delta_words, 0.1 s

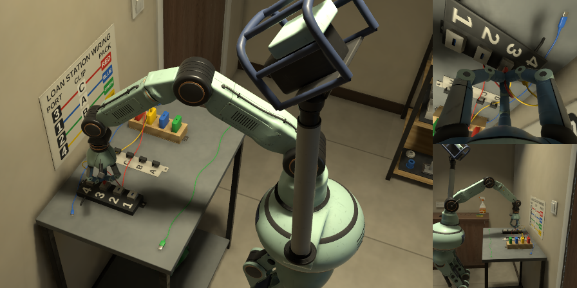R -289 1372 1200, 1 100 0, -93 1 37, 1, tips 0 -8 131, 8 4 131, -7 4 132. Base. Camera 1435, 4 70 71, 100 -5 0

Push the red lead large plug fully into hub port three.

R down 10 tipaway 0 close 1t500502499i496498498m503499498
